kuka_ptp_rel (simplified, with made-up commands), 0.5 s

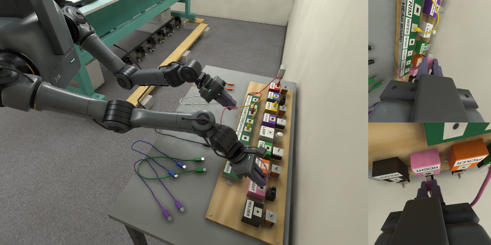R joints 60 -8 24 40 35 -40 146, 829 -344 93, 68 -24 -70, 34 94 0, 15. L joints 42 -15 -22 71 6 -59 99, 747 -64 188, 79 -28 -54, 55 -6 83, 15. Torso joints 388. Base. Camera 585 -739 734, -3 72 -69, 100 4 0

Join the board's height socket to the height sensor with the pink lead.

R: PTP_REL {A1 -0.61, A2 0.19, A3 1.00, A4 -1.46, A5 -1.51, A6 1.91, A7 0.80}
R: GRIP(0.0)
L: GRIP(0.0)
